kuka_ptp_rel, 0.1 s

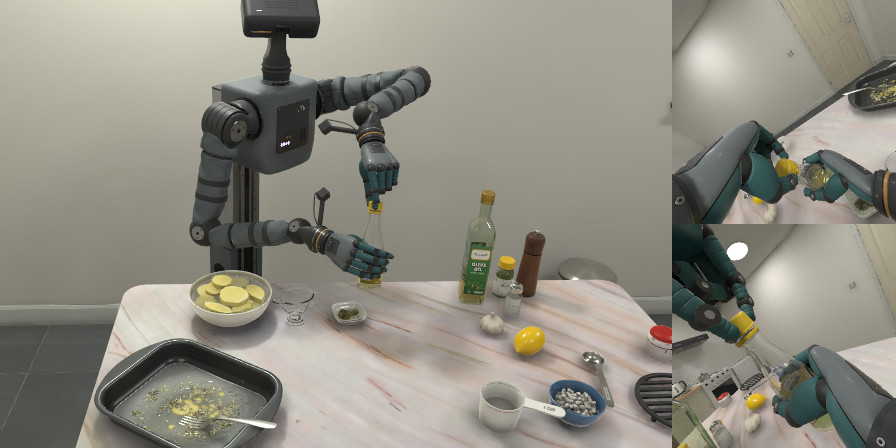R joints -6 15 -14 117 -34 -24 110, 509 -121 168, 77 59 -26, 64 -70 33, 13, tips 15 30 123, 20 62 124, 5 55 120, -12 65 120, -28 75 108. L joints 109 18 -98 108 54 -52 70, 460 -118 283, 26 -20 -94, -72 61 -33, 13, tips 16 -26 124, 15 -63 124, 7 -45 63, -10 -43 56, -22 -42 51. Torso joints 840. Camera 1194 -1231 889, -54 72 -45, 78 62 6

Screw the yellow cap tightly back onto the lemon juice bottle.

R: GRIP(0.0)
L: PTP_REL {A1 0.79, A2 0.69, A3 -1.33, A4 -1.20, A5 4.60, A6 4.74, A7 -9.52}
L: GRIP(0.0)
L: SET_thumb({thumb_x -1.7, thumb_y 0.2, thumb_z 0.1})
